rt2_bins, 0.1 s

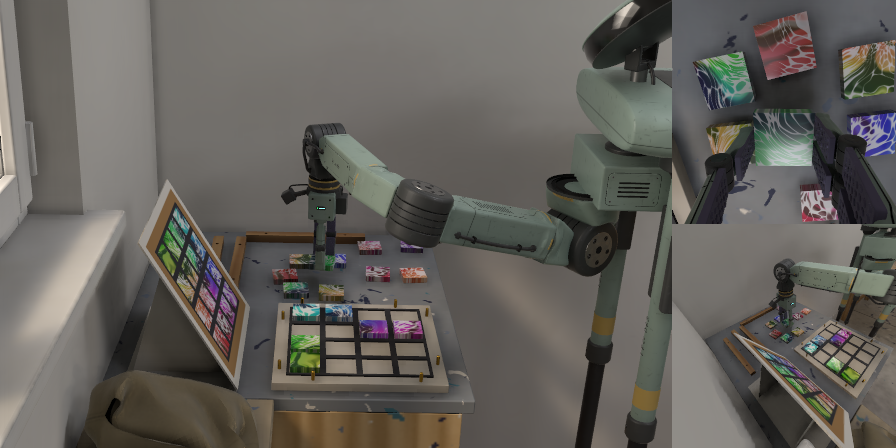R 692 -175 61, 0 0 -100, -13 -99 0, 49. Base. Camera 707 1609 847, -2 -93 -37, -100 1 3

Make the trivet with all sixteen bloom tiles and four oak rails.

0 130 147 130 129 128 101 171 128 128 128
